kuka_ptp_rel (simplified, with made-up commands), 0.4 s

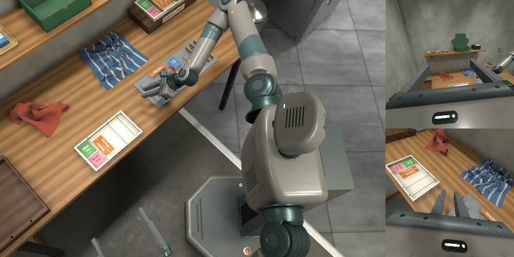R joints 57 85 -101 131 -2 -51 -82, 496 -469 131, 73 -9 -68, -12 -99 0, 27. L joints 37 48 4 133 -85 60 7, 525 196 589, 51 -86 -7, -85 -52 11, 128. Torso joints 880. Base. Camera 409 314 1496, -9 -40 -91, -100 4 8

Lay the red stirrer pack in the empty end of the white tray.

R: PTP_REL {A1 0.58, A2 6.12, A3 2.38, A4 -0.45, A5 16.65, A6 -1.06, A7 -2.56}
